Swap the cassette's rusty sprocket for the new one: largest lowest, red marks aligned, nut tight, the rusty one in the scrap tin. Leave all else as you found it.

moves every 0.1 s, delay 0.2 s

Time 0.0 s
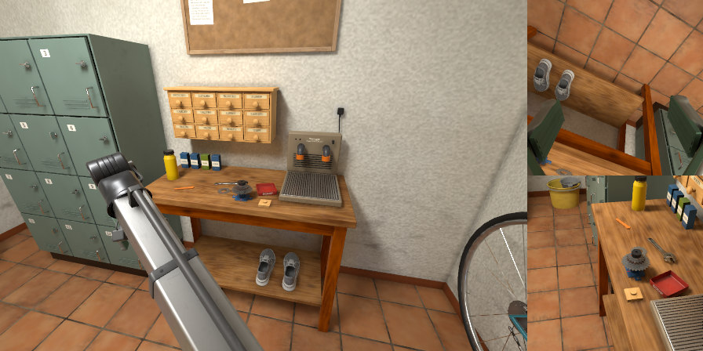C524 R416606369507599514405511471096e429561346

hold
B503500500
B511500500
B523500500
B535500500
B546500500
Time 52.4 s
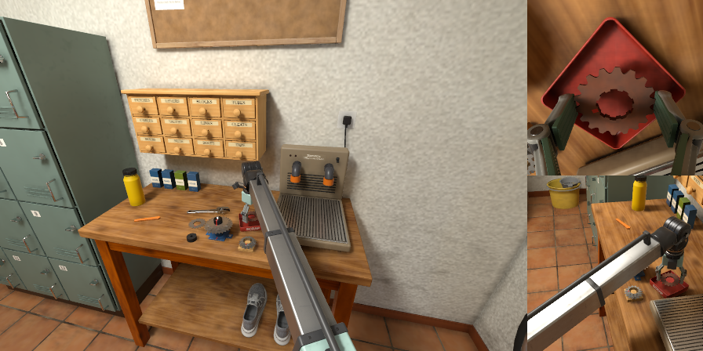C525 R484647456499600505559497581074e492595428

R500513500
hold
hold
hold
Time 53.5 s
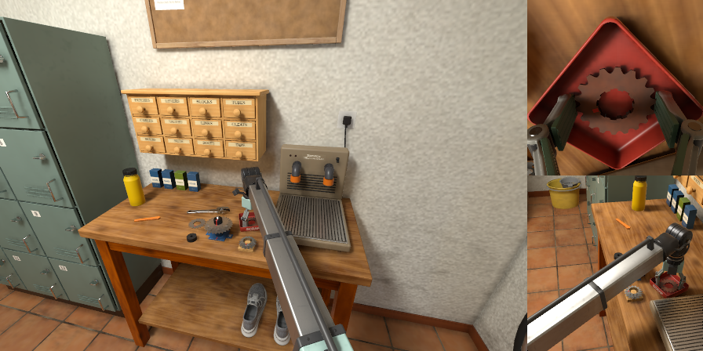C525 R484654456500600500559500581081e491602432

R500481500
R495465499502502501500
R485450498505506503500
R470446496507509505500
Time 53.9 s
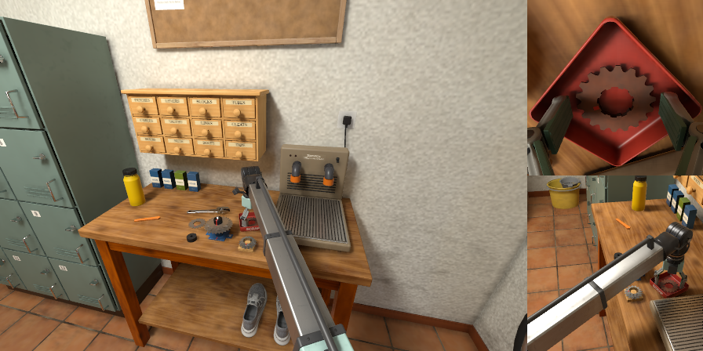C525 R484652456500600500559500581083e491600432

R454453493509510506500
R441466491509511506500
R432479490510511507500
R427489489509511508500
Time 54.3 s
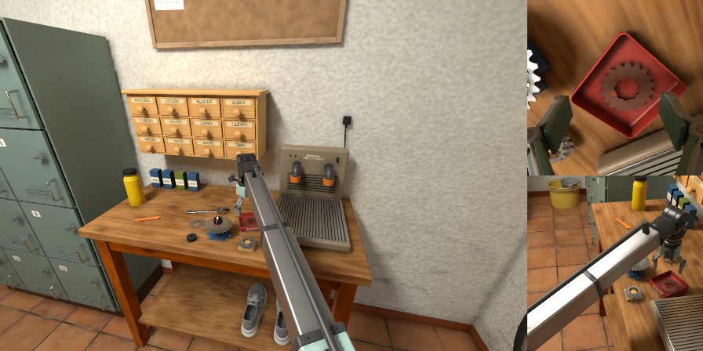C525 R477637455496600507565498576083e486586428

R426498488509511508500
R427506488509511508500
R428514489509511509500
R435523490508511509500
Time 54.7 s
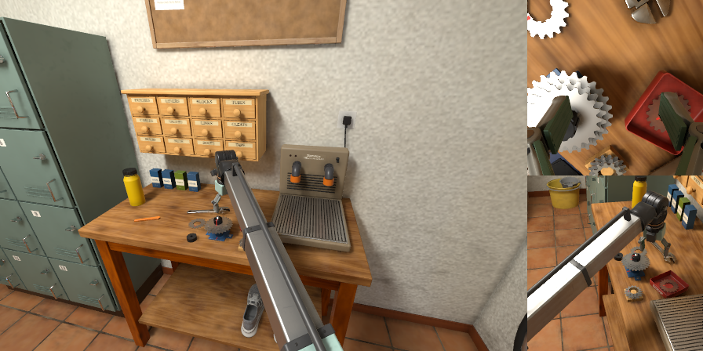C525 R454631452490598518574496567083e469583419

R446530492508510508500
R463528494506507506500
R480519496504504504500
R491509498
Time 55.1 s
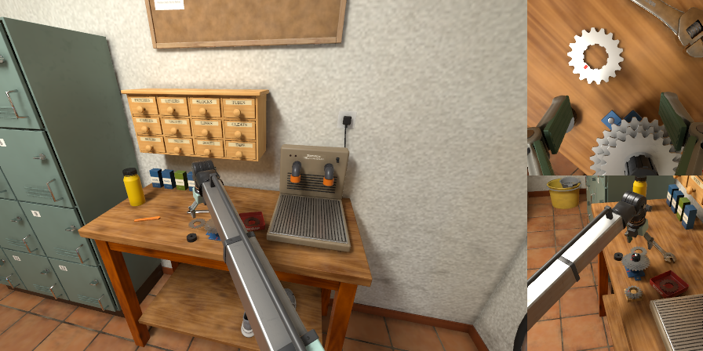C525 R433637448484594529582497557083e453590411

hold
hold
hold
R497505506494500497504
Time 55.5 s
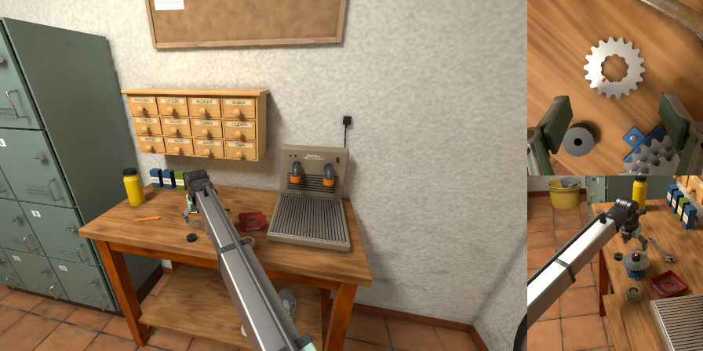C525 R427642447482593533584498553083e450595408

R494511512488500494500
R490517518482500490500
R489521519480500489500
R490523516479500488500
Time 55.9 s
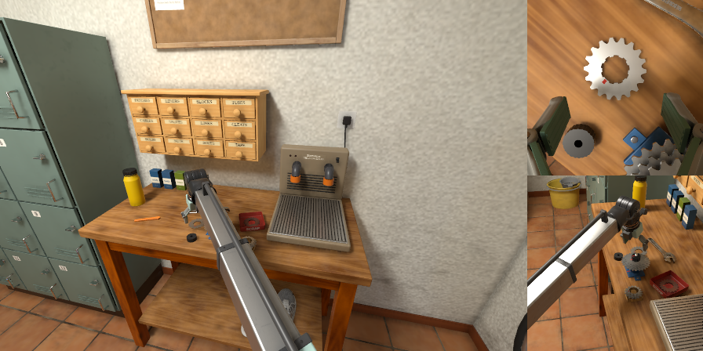C525 R427643449484595528584498554087e448595412

R492523513481500489500
R496521508487500492500
R498518504493500496500
hold
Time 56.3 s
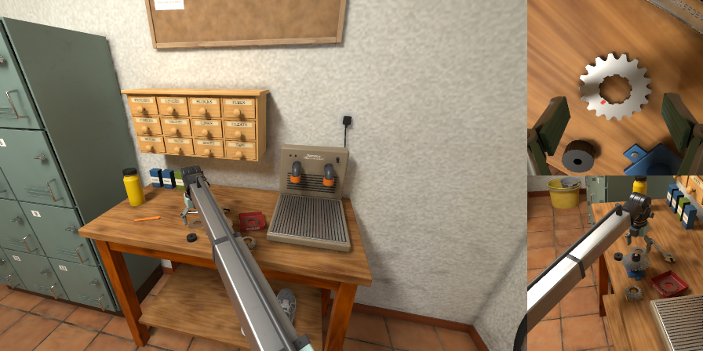C525 R423651454496600506584500554087e438598429

R500505500
hold
hold
hold
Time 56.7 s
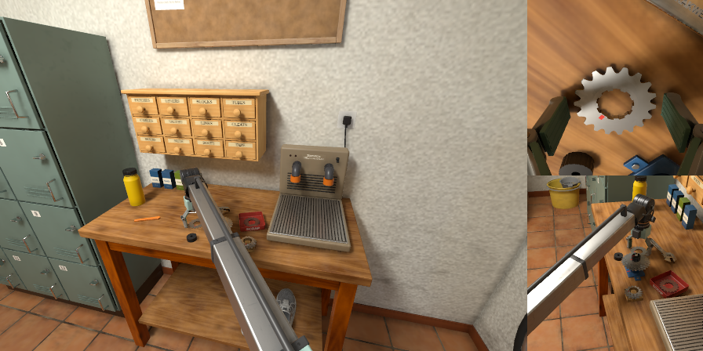C525 R423655455500600500584500554087e435602434

R500500500500500500460
R500500500500500500460
R500500500500500500460
R500500500500500500460
R500500500500500500490
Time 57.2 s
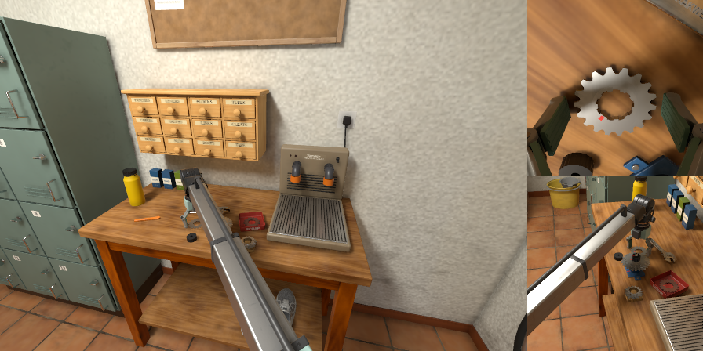C525 R423655455500600500584500554081e435602434

R500500500500500500490
R500499500500500500490
R500495500
R501488499
R505473497
R510459493
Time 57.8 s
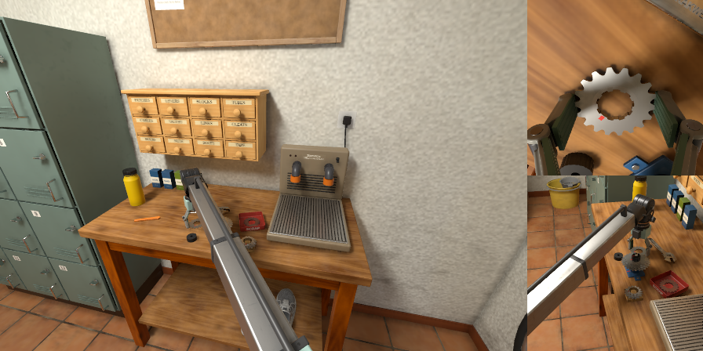C525 R423655455500600500584500554074e435602434

R519452487
R528452481
R536457476
R541463472
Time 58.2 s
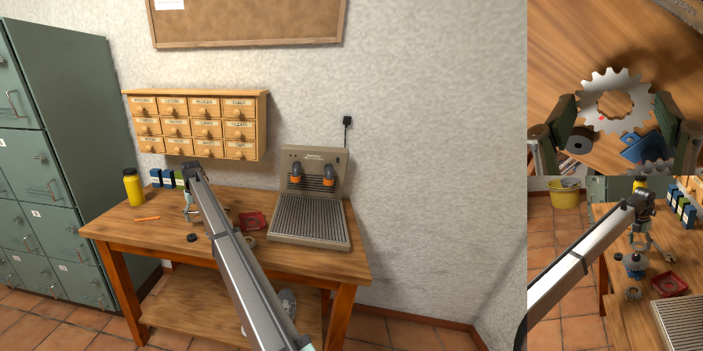C525 R426644453500600500584500554074e438593432

R545470469
R546477469
R544487471
R536497476
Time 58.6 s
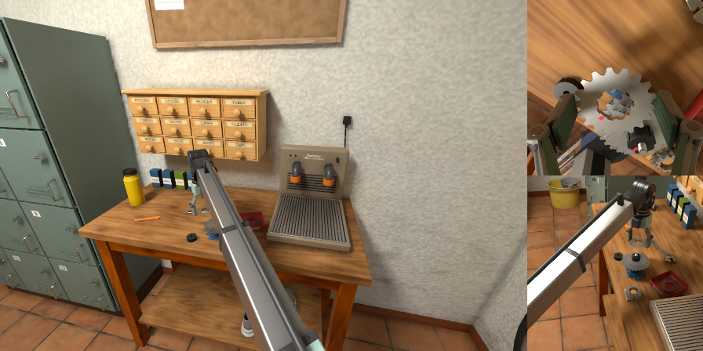C525 R438631445500600500584500554074e449581423

R523502484
R512502492
hold
hold
